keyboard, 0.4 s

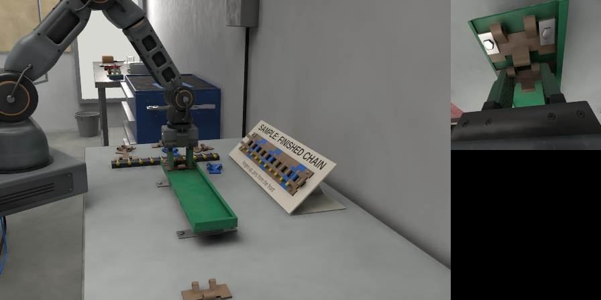R -122 388 1148, 0 100 0, 95 0 30, 42. Base. Camera 459, 1 29 96, 100 -2 0

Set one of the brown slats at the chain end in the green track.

> a3 f1 w11 x10 B 0 0 -0.1
